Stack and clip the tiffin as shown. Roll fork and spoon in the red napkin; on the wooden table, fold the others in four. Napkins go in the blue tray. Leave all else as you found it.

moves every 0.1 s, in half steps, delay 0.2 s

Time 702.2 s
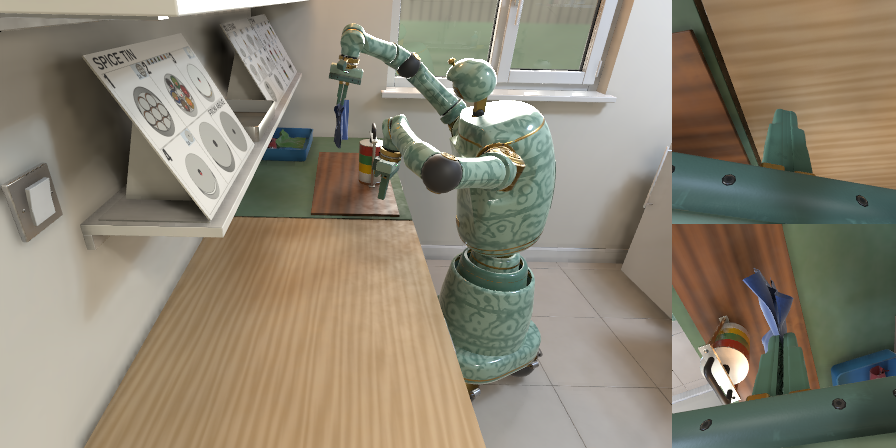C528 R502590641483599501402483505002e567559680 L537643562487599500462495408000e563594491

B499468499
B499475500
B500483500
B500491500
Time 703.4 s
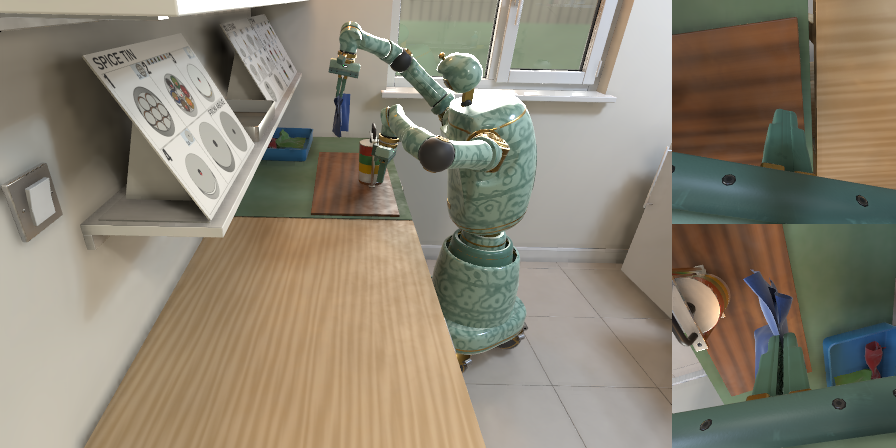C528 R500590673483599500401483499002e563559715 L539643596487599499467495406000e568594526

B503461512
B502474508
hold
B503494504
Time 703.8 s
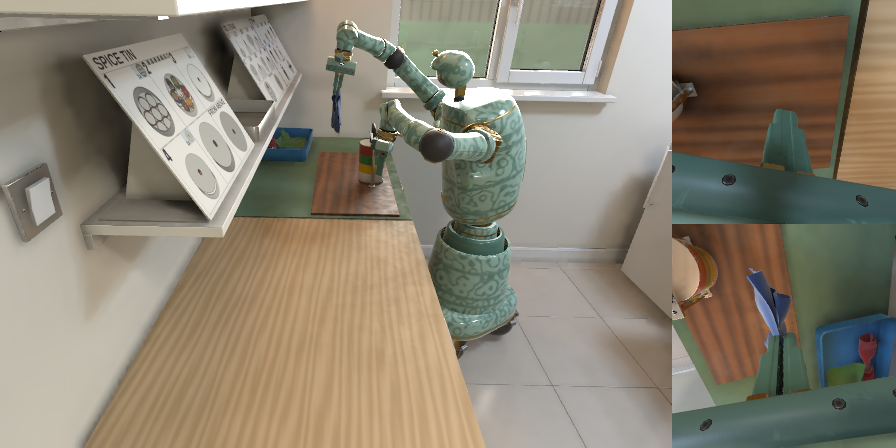C528 R498590683483599499402483496002e559559728 L539643607487599499470495405000e571594540

B507492508
B510487513
B513483516
B516480520
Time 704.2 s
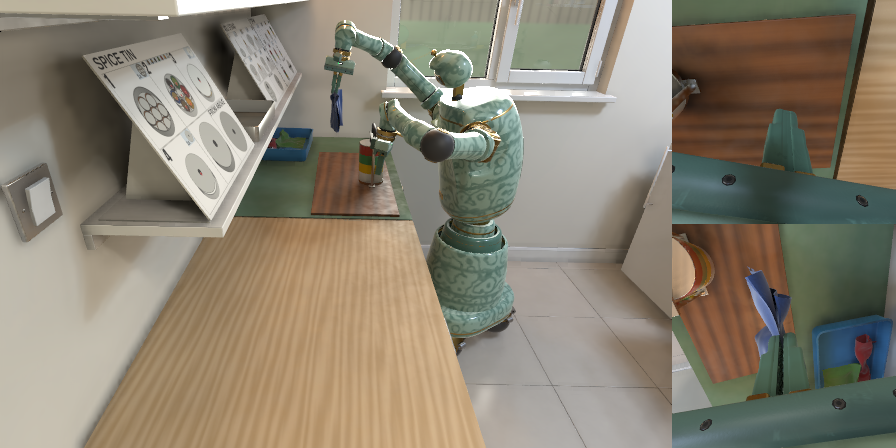C528 R494590682483599499402483493002e554559730 L537643608487599498473495404000e571594541

B518478523
B518478523
B518478522
B516480520
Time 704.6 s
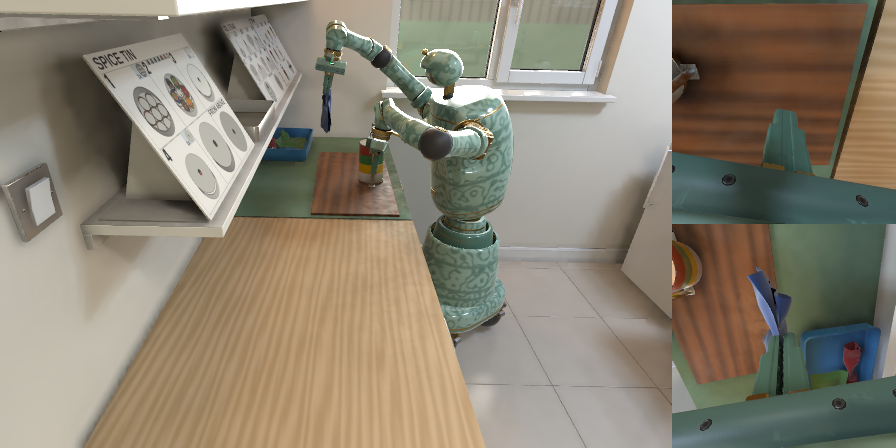C528 R485590681483599498402483487002e543559732 L532643609487599498479495402000e570594545

B512484516
B509488512
B506493506
hold
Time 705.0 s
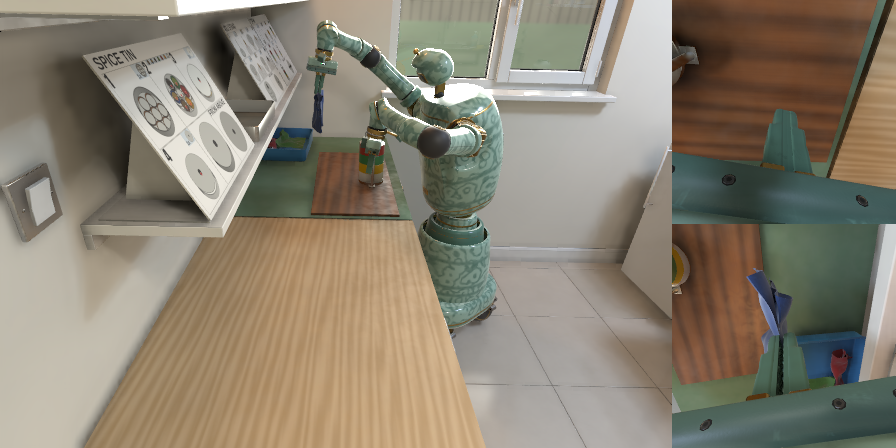C528 R479590680483599497403483483002e533559733 L530643610487599497483495402000e570594548

hold
hold
hold
hold
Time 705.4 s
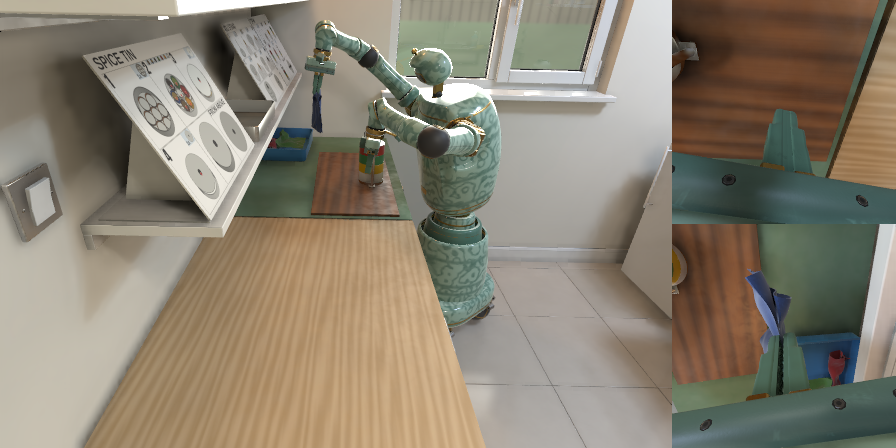C528 R479590680483599497403483483002e532559734 L529643610487599497483495402000e570594548

hold
hold
E493498
E471494
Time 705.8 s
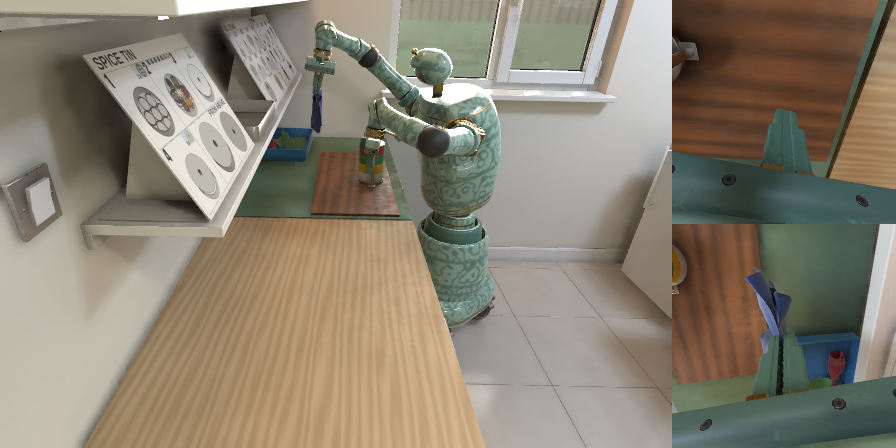C528 R479590680483599497403483483002e532559734 L529643610487599497483495402000e570594548

E439487
E410480
E397477
E405479
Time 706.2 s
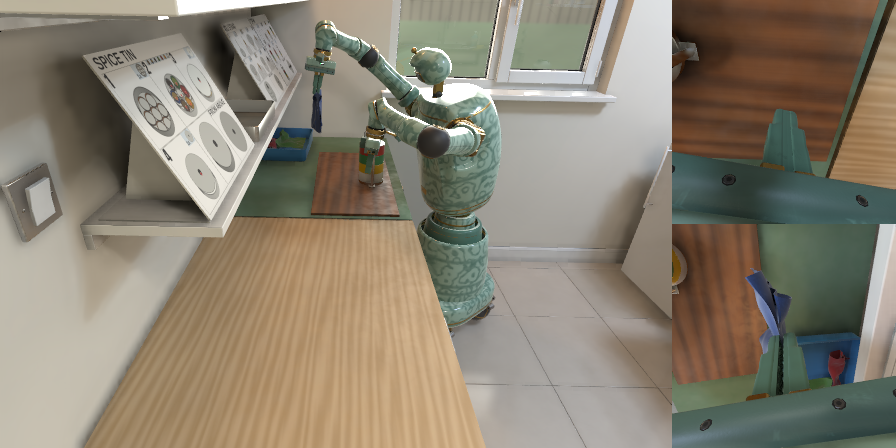C528 R479590680483599497403483483002e532559734 L529643610487599497483495402000e570594548

E432485
hold
hold
hold
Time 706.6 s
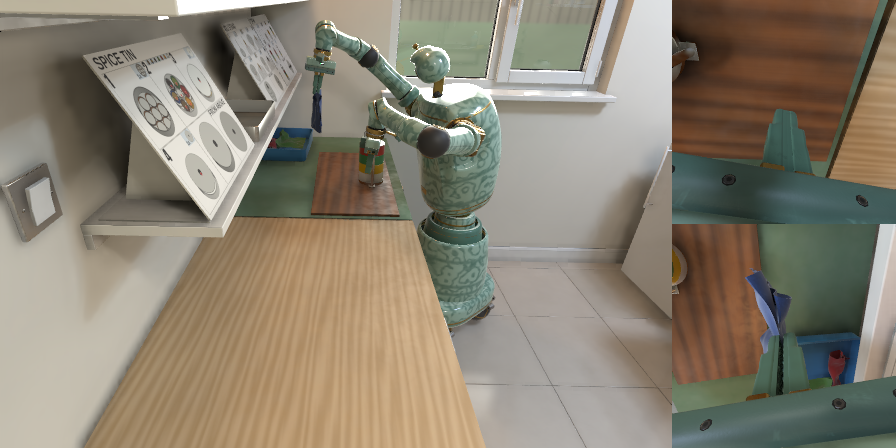C528 R479590680483599497403483483002e532559734 L529643610487599497483495402000e570594548

hold
hold
hold
R500502511501500502500
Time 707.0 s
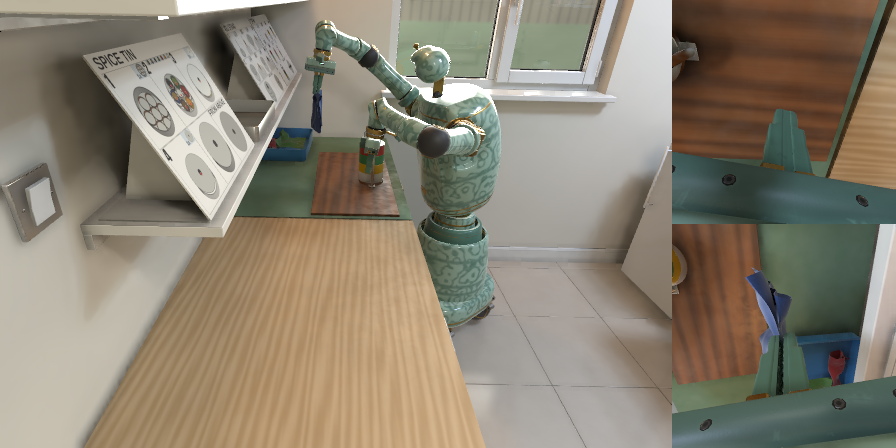C528 R479590680483599497403483483002e532559734 L529643610487599497483495402000e570594548

R500506522500502504500
R497510540501504508500
R495514556503506512500
R495520573502508514500
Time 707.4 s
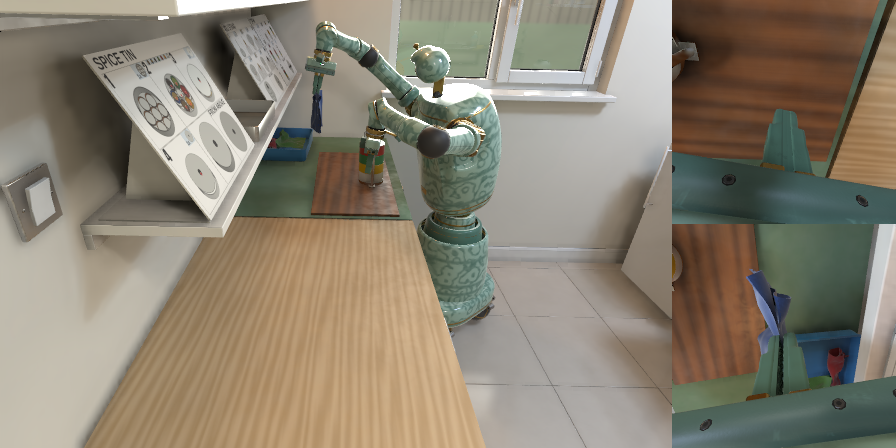C528 R478592686479598498404479485002e533559739 L529643610487599497483495402000e570594548

R495524582502510516500
R492526585502510516500
R491530584500508517500
R488532583500508517500
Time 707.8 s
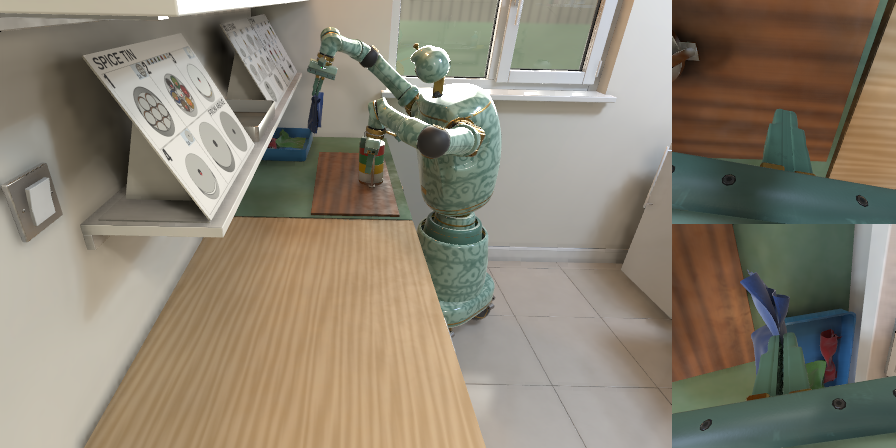C528 R476597703467594501406467491002e535562757 L529643610487599497483495402000e570594548

R487534581500508517500
R487536579499508518500
R486536577498508516500
R485534575498508516500
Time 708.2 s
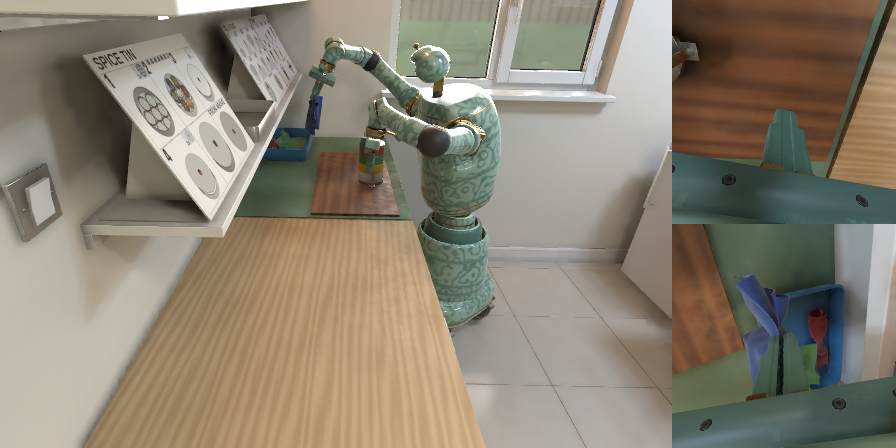C528 R473604717456590502410456495002e539570773 L529643610487599497483495402000e570594548

R485534569498508516500
R484534561497506514500
R482532552499504513500
R480530547501504513500
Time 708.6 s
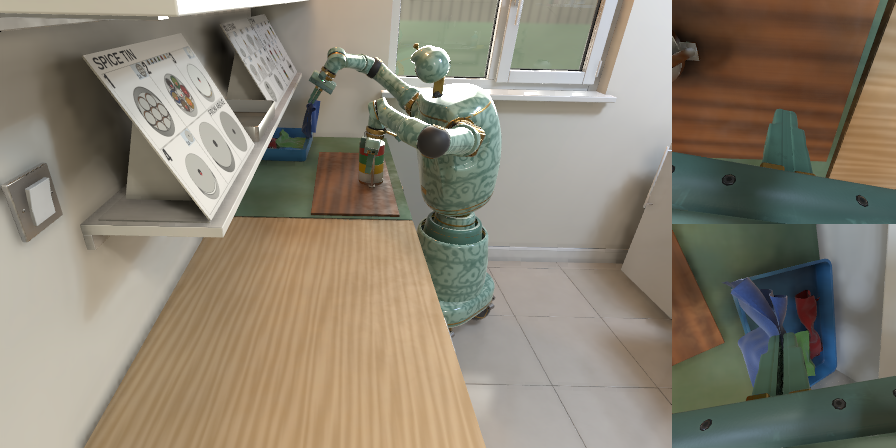C528 R469612733446584502416446501002e544579785 L529643610487599497483495402000e570594548

R482528540500504511500
R484524535498504512500
R486522529499502509500
R489514522500502506500
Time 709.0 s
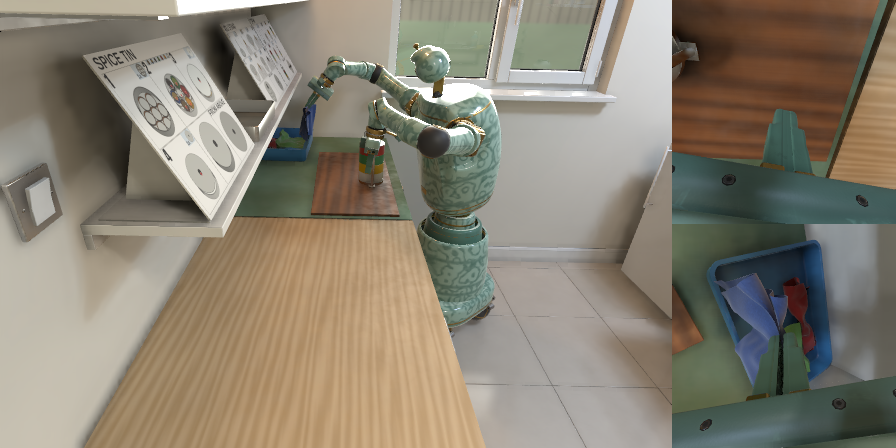C528 R465619741439579503421439504002e547586791 L529643610487599497483495402000e570594548

R495508513500500504500
R499502507
hold
hold
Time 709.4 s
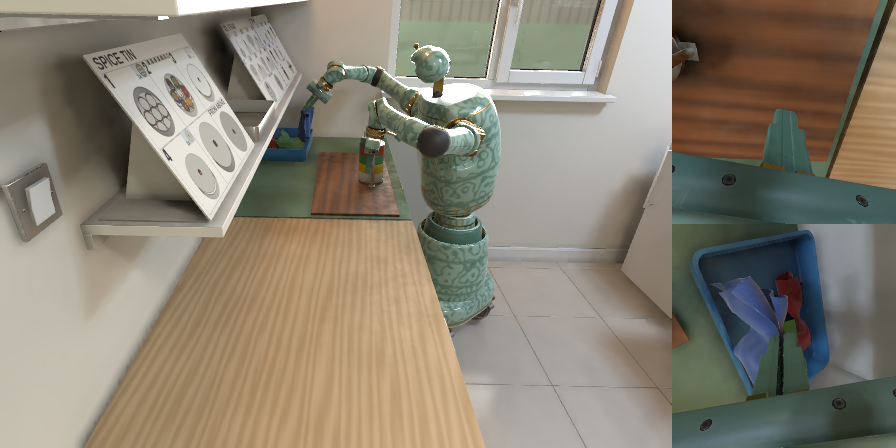C528 R464620744437578503422437504002e549589793 L529643610487599497483495402000e570594548

hold
hold
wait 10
R498500501501502502500
R494502500500502504500
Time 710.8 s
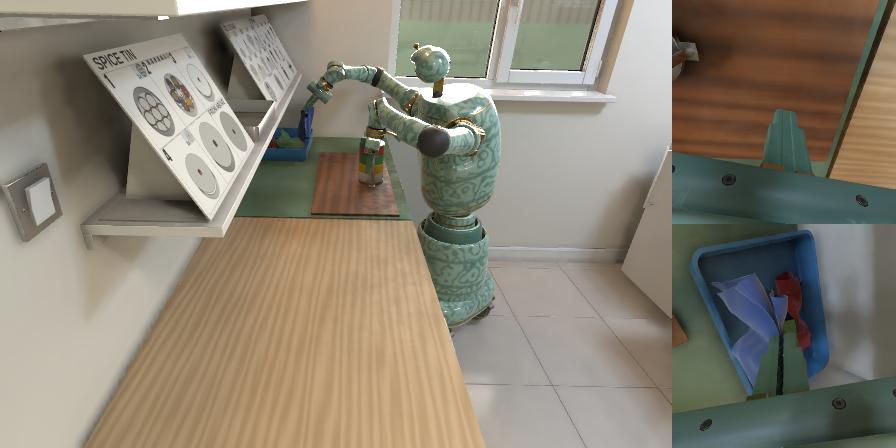C528 R463620744437578503422437504002e549589793 L529643610487599497483495402000e570594548

R488506503499500509500
R483508505500500511500
R481514506502500510500
R481516506501500508500
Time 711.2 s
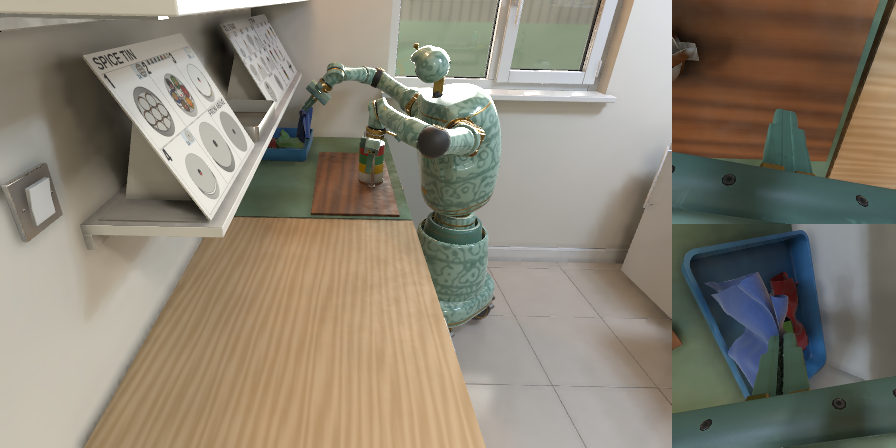C528 R461622744434575503426433504002e548590793 L529643610487599497483495402000e570594548

R484520504
R491524504500500500500
R496528502500500494500
R502530499500500489500
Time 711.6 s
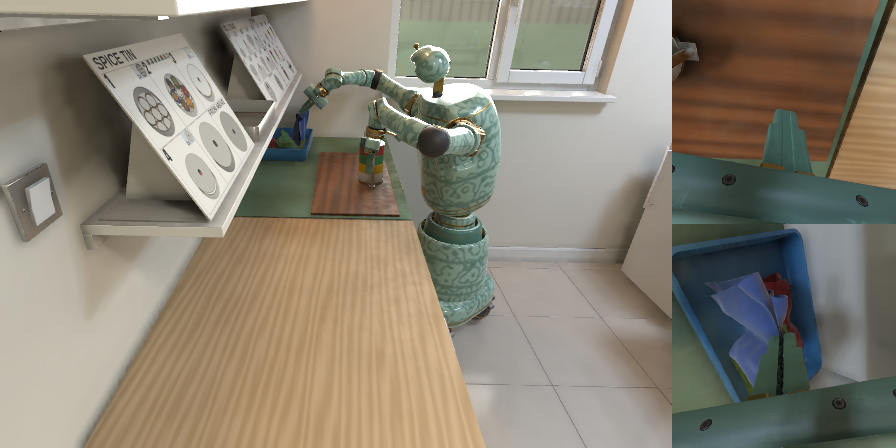C528 R457627745432573504427432504002e547592793 L529643610487599497483495402000e570594548

R508528499498500486500
R513530499498500484500
R514526498498500486500
R514520498499500487500
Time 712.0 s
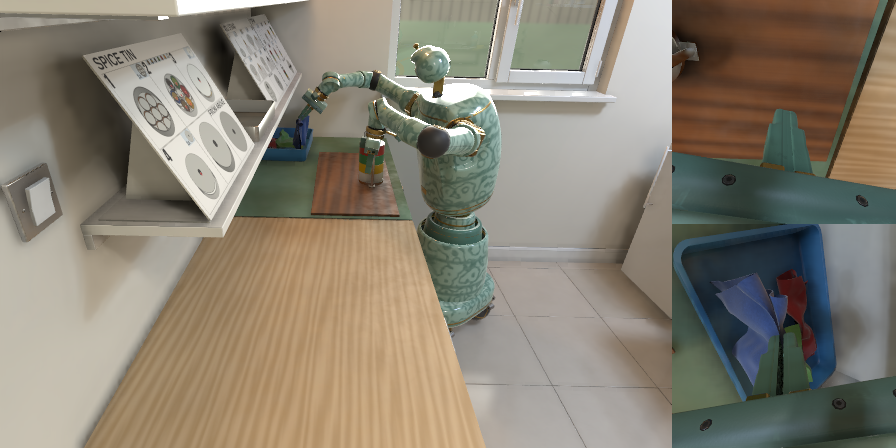C528 R459634745440580503420440504002e546593792 L529643610487599497483495402000e570594548

R511514500500500489500
R507510501500500494500
R504504500
R504500498499500498500
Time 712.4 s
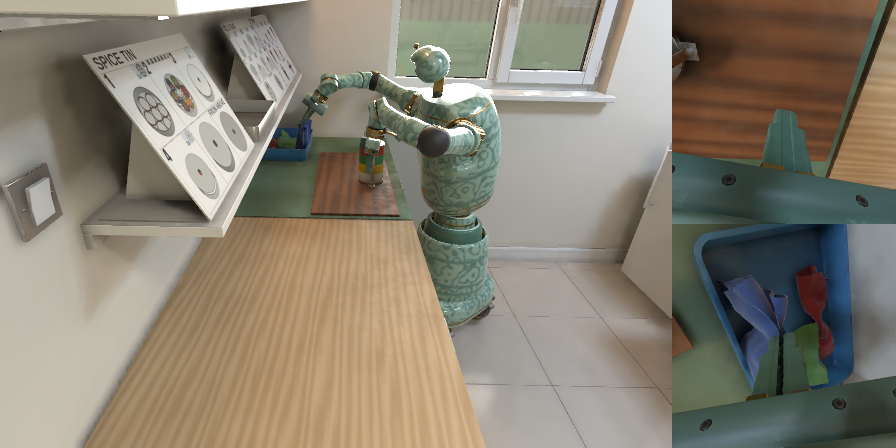C528 R461637745445584503417445505002e545593792 L529643610487599497483495402000e570594548

R502498499
hold
hold
hold
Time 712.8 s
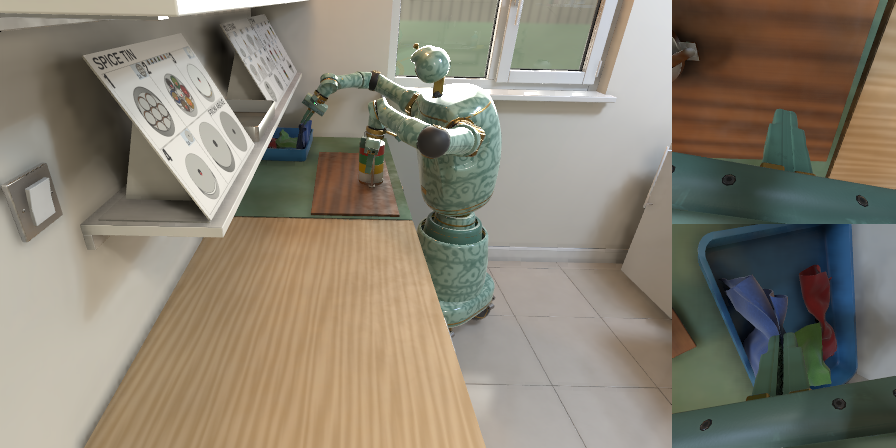C528 R461637745446584503416446505002e545593791 L529643610487599497483495402000e570594548

hold
R498502501
R496506500501500502500
R489514500
R486518502501500502500e493500494
R479524502500500504500e491502495
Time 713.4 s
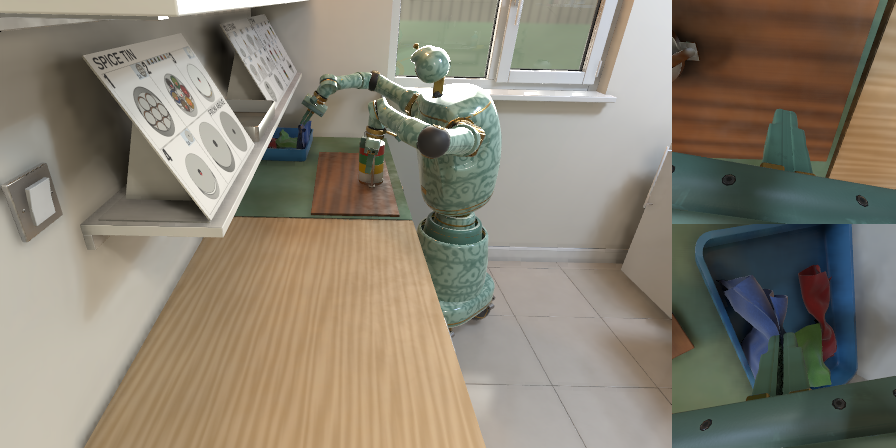C528 R459639745445584503417445504002e544594791 L529643610487599497483495402000e570594548

R477526501500500506500
R473530502500500506500
R471528503500500506500
R471528503
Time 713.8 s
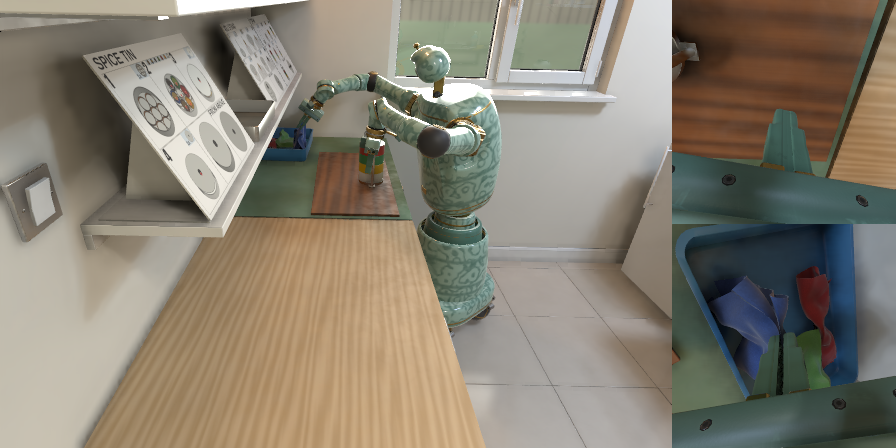C528 R454644745443582503418443505002e542595789 L529643610487599497483495402000e570594548

R470528501500500504500
R470528501
R470528501
R473528502
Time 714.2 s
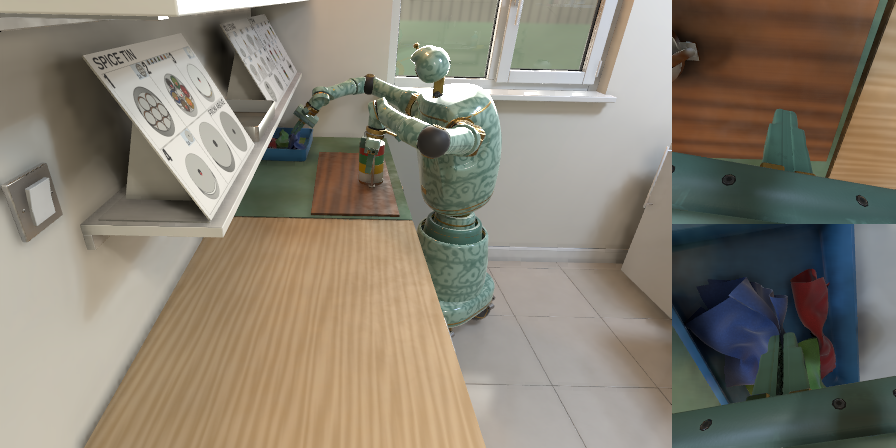C528 R447652746441581503420441504002e538597787 L529643610487599497483495402000e570594548

R473528502500500500500
R473526502499500498500
R473526502500500496500
R475524502500500494500
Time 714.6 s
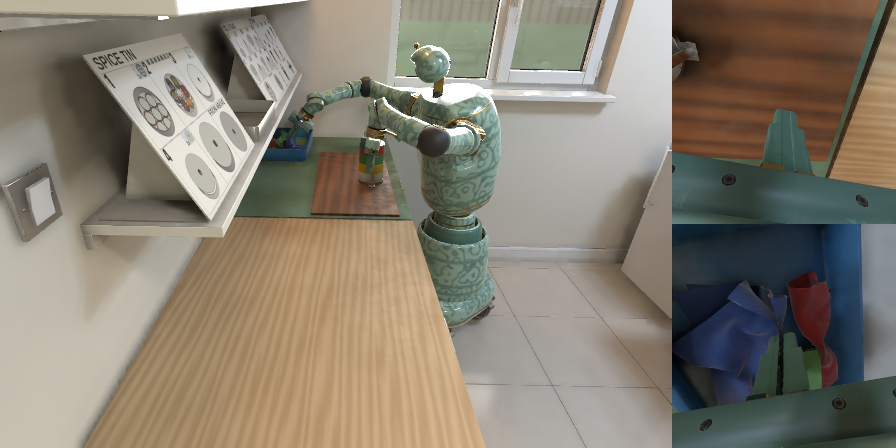C528 R442657746441581503419441505002e534600783 L529643610487599497483495402000e570594548

R477522501499500492500
R478522500498500490500
R480522499500500489500
R481520501500500489500
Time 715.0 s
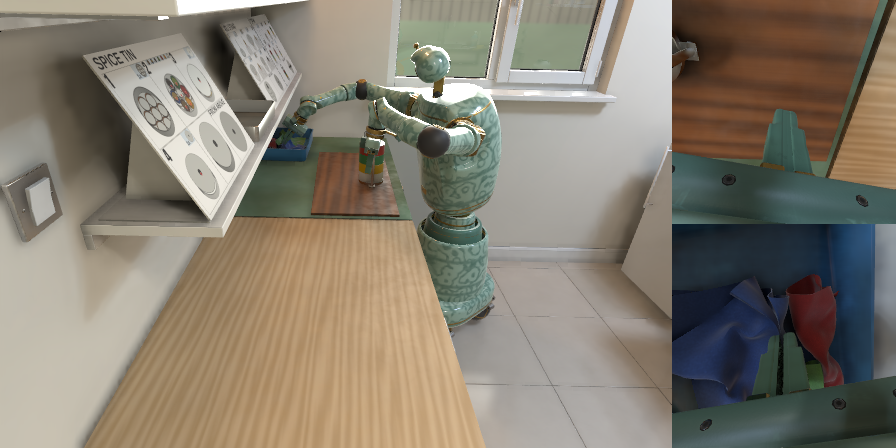C528 R436663746447585503415447505002e529602777 L529643610487599497483495402000e570594548

R484518502500500489500
R487514501500500489500
R491510499498500490500
R496506500499500492500
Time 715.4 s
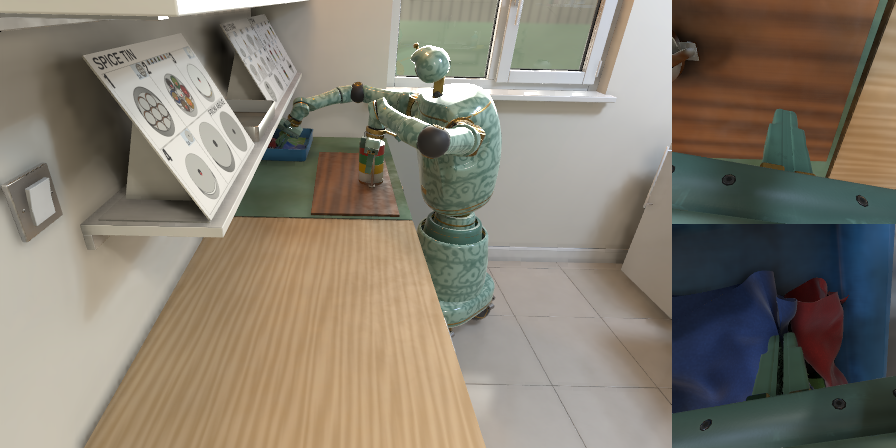C528 R432668747455589503411455505002e524604771 L529643610487599497483495402000e570594548

R498504501
hold
R500500500
hold
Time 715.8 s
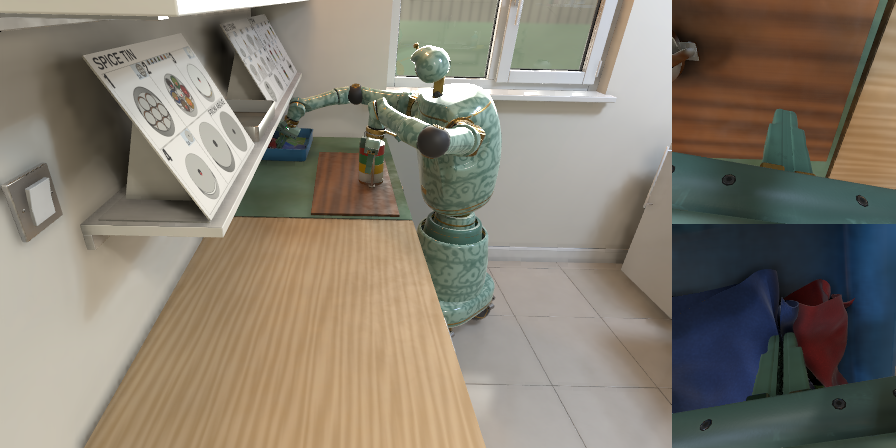C528 R432669747457590503410457505002e523605768 L529643610487599497483495402000e570594548

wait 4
R502498499500500500510
R503500501500500500505
R504500500
R504502500500500500505
R504500500500500500508
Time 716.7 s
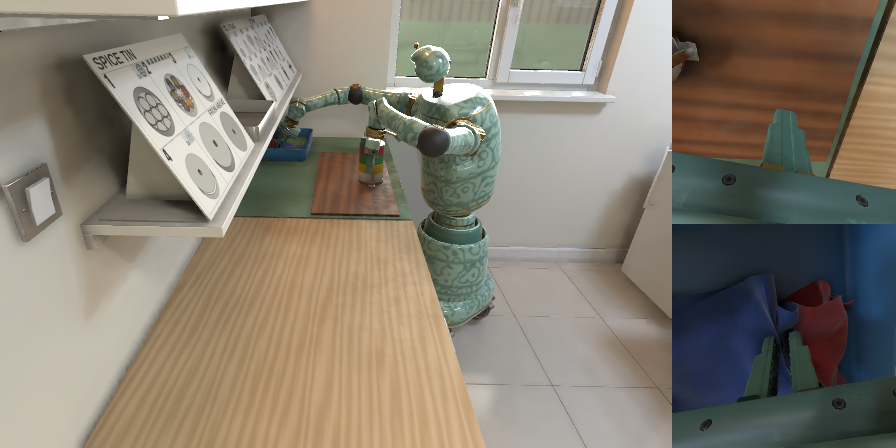C528 R432669747457590503410457505005e523605768 L529643610487599497483495402000e570594548

R504500500
R504496500499500503503
R504492500500500504500
R504488500500500504500
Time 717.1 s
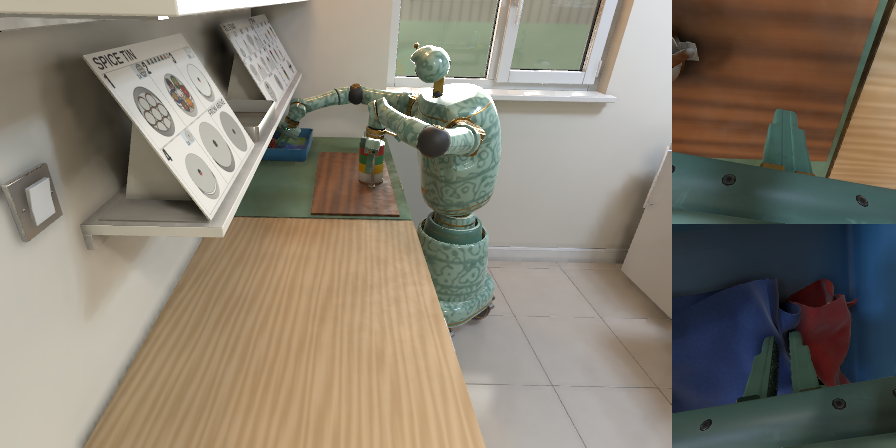C528 R432669746457590502410457505016e523605769 L529643610487599497483495402000e570594548

R506484500500500506500
R508478499501500508500
R511474500502500510500
R513474501501500513503
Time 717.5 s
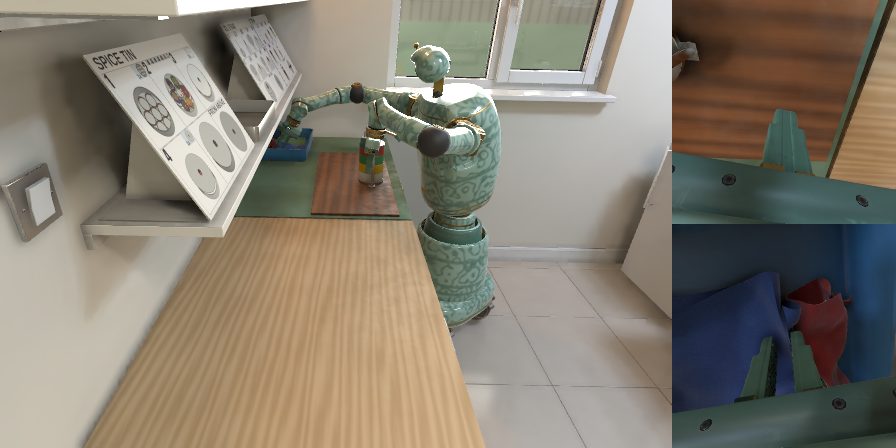C528 R433666746453588502412453505016e525603772 L529643610487599497483495402000e570594548

R518472501502500514500
R520470501502500514500
R523468504500500515500
R526468507501500513500
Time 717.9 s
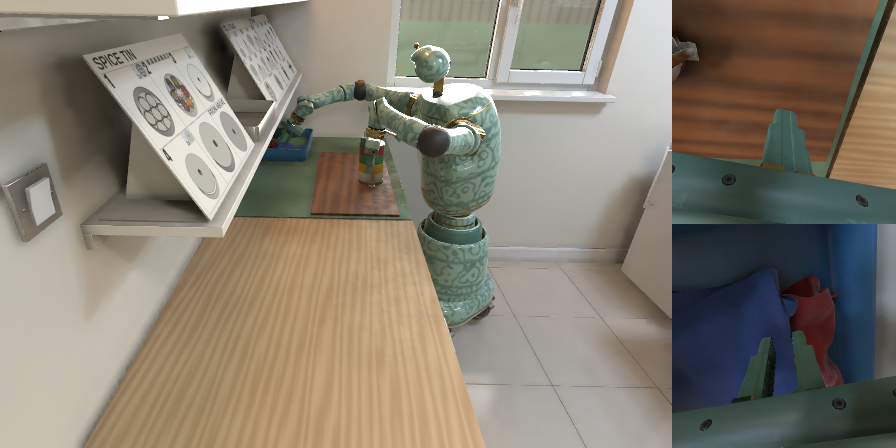C528 R436661747445584503417445504019e530601779 L529643610487599497483495402000e570594548

R530466509500500511500e532486532
R528468510501500508500
R525472509500500506500
R523476508500500506500
